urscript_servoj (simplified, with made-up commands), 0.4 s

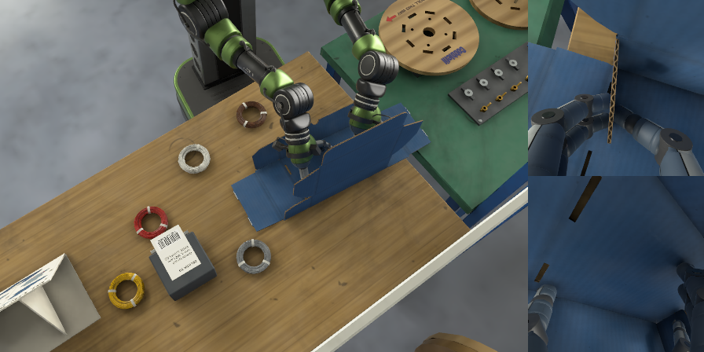R joints -14 22 74 -24 -58 -106, 695 -69 20, 28 34 -90, -71 70 4, 126, tips 0 -74 146, 12 71 148, -12 74 147. L joints -10 23 73 32 -60 97, 709 87 29, 44 10 -89, 24 -97 1, 0, tips 0 2 142, 12 -12 144, -12 -11 145. Torso joints 615. Base. Camera 1121 -450 1217, -36 19 -91, 45 89 0
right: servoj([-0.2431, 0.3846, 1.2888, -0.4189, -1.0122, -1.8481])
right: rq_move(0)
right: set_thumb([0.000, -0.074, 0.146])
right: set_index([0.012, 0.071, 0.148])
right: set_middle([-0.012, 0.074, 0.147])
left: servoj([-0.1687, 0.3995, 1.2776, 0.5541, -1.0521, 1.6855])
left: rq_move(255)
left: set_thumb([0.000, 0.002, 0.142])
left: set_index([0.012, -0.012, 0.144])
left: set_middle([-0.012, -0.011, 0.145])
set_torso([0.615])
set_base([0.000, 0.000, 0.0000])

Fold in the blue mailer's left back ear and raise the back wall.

right: servoj([-0.2493, 0.3840, 1.2450, -0.4499, -0.9854, -1.8216])
right: rq_move(26)
right: set_thumb([0.000, -0.063, 0.149])
right: set_index([0.012, 0.045, 0.153])
left: servoj([-0.1654, 0.4183, 1.2041, 0.5663, -1.0174, 1.6614])
left: set_thumb([0.000, -0.013, 0.133])
left: set_index([0.012, 0.001, 0.140])
left: set_middle([-0.012, 0.004, 0.139])
set_torso([0.613])
set_base([0.000, 0.000, -0.0001])
